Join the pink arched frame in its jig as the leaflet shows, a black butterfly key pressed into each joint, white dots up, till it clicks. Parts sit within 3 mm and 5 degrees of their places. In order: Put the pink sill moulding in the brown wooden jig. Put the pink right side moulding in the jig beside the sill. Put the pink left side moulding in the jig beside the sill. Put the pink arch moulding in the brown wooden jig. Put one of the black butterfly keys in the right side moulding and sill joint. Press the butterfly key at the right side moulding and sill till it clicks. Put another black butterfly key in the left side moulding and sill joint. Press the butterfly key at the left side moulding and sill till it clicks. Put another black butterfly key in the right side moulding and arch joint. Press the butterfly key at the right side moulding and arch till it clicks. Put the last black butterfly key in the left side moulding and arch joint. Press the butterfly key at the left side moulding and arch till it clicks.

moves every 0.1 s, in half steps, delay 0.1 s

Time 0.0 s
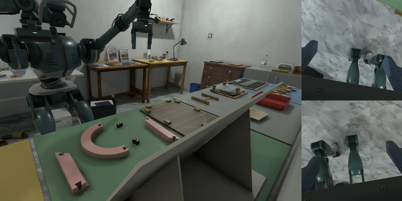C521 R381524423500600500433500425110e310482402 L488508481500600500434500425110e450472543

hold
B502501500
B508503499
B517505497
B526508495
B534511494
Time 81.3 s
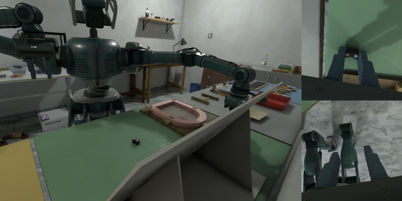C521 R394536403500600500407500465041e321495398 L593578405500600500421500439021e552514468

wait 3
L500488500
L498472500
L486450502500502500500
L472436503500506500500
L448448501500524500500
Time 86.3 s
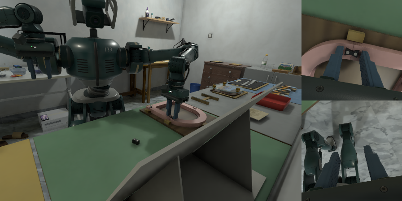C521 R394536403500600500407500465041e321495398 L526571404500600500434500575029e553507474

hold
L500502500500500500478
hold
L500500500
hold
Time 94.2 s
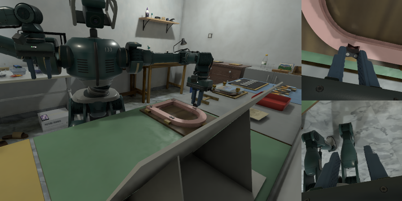C521 R394536403500600500407500465041e321495398 L559568433500600500435500576021e555518507

hold
hold
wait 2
L498504500
L498508502
L498508502
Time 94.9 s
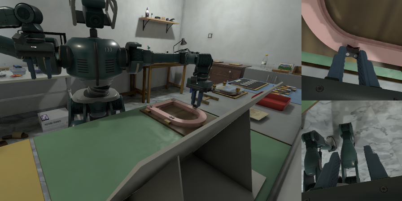C521 R394536403500600500407500465041e321495398 L559569433500600500435500576021e555518507

L498508502
L500508500
L500510500
L500510500
L500510500
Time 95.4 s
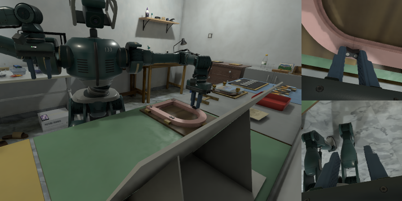C521 R394536403500600500407500465041e321495398 L559572433500600500435500576021e555518508

hold
hold
hold
L500500500500500500510
L500500500500500500508
hold
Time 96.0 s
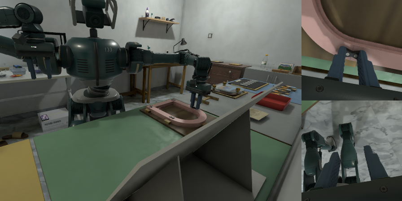C521 R394536403500600500407500465041e321495398 L559573433500600500435500576027e555518508

hold
L500496500
L500488500
L500486502
L500492500
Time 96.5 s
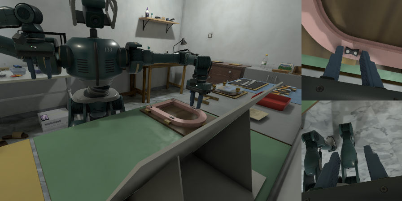C521 R394536403500600500407500465041e321495398 L559571433500600500435500576029e554518508

hold
L500500500500500500478
hold
hold
hold
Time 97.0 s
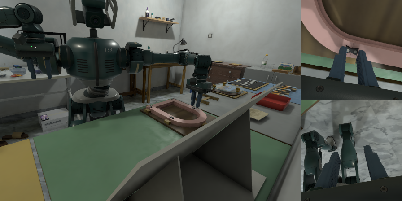C521 R394536403500600500407500465041e321495398 L559570433500600500435500576010e554518508

hold
hold
L500502500
L500508500
L500514500
L500514500
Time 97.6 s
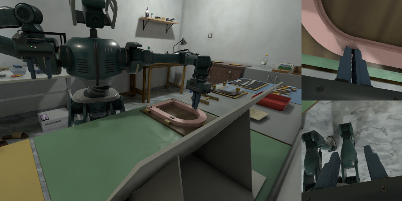C521 R394536403500600500407500465041e321495398 L559572433500600500435500576004e554519508

L500512500
L500516500
L500520500
L500522500
L500524500
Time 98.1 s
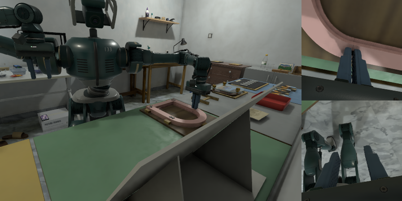C521 R394536404500600500407500464041e321495398 L559573433501600500435501576004e554519508

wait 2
L500514500
L500500500502500502540
L500470500500500502540
L500436500500500500540
L500414502500500498540
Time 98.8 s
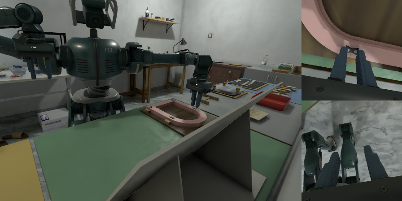C521 R394536403500600500406500465041e321495398 L559566433500600500435500576025e555518507

L500410500500500500540
L500422500500500500540e500478488
L500440500500500500537e500478490
L500460500
L500478502
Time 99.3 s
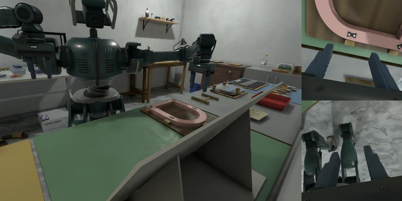C521 R394536403500600500407500465041e321495398 L559547433500600500435500576070e555513505

hold
L500498500
hold
hold
hold
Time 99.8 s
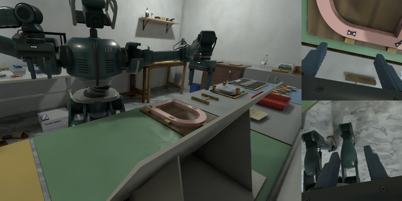C521 R394536403500600500407500464041e321495398 L559546433500600500435500576080e555513505

hold
hold
hold
hold
hold
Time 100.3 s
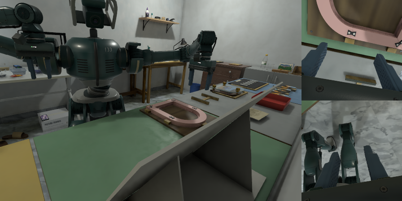C521 R394536403500600500407500465041e321495398 L559546433500600500435500576080e555513505

done
